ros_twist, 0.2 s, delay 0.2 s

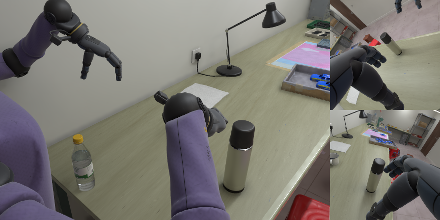R 516 -324 362, 22 35 -91, 95 -27 12, 83, tips 17 -11 104, 26 92 107, 7 92 107. L 488 19 420, 0 0 -100, -69 72 0, 83, tips 17 11 104, 26 -92 107, 7 -92 107. Camera 38 -637 766, 64 57 -51, 67 -74 0

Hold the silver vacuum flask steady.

right_twist: {linear: {x: 0.145, y: -0.049, z: -0.111}, angular: {x: 0.63, y: -0.29, z: -0.42}}
right_gripper: {position: 0.083}
right_thumb: {thumb_x: 0.000, thumb_y: 0.000, thumb_z: 0.000}
right_index: {index_x: 0.000, index_y: 0.000, index_z: 0.000}
right_middle: {middle_x: 0.000, middle_y: 0.000, middle_z: 0.000}
left_twist: {linear: {x: -0.057, y: -0.100, z: -0.019}, angular: {x: -0.01, y: 0.04, z: -1.26}}
left_gripper: {position: 0.083}
left_thumb: {thumb_x: 0.000, thumb_y: 0.000, thumb_z: 0.000}
left_index: {index_x: 0.000, index_y: 0.000, index_z: 0.000}
left_middle: {middle_x: 0.000, middle_y: 0.000, middle_z: 0.000}
